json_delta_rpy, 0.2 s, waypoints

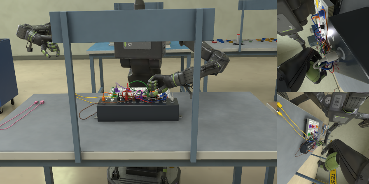R 396 -367 271, 65 57 -51, -65 76 1, 13, tips 15 27 124, 15 66 125, 6 43 74, -10 40 66, -22 39 59. L 479 133 115, 48 -76 -44, 85 53 1, 0, tips 17 -36 106, 18 -57 109, 6 -44 63, -10 -42 57, -22 -41 51. Base. Camera 1687 394 530, -92 -23 -31, -23 97 -2

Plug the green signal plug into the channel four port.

{"right": {"position": {"x": -0.5, "y": -0.3, "z": -0.1}, "thumb": {"thumb_x": 0.0, "thumb_y": 0.3, "thumb_z": 0.0}, "index": {"index_x": -0.2, "index_y": -0.3, "index_z": 0.0}, "middle": {"middle_x": -0.1, "middle_y": 0.2, "middle_z": -0.5}, "ring": {"ring_x": 0.0, "ring_y": 0.0, "ring_z": 0.1}, "little": {"little_x": 0.1, "little_y": 0.0, "little_z": 0.1}}, "left": {"position": {"x": 0.1, "y": 0.1, "z": 8.5}, "rotation": {"roll": 0.1, "pitch": 0.1, "yaw": 0.1}, "thumb": {"thumb_x": 4.6, "thumb_y": -28.2, "thumb_z": -21.7}, "index": {"index_x": 7.0, "index_y": 28.3, "index_z": -24.3}, "middle": {"middle_x": 0.0, "middle_y": -0.9, "middle_z": -0.9}, "ring": {"ring_x": -0.3, "ring_y": -0.2, "ring_z": -0.2}, "little": {"little_x": 0.6, "little_y": 0.7, "little_z": 0.4}}, "base": {"forward": -0.1, "left": 0.1, "turn_left": 0.0}}
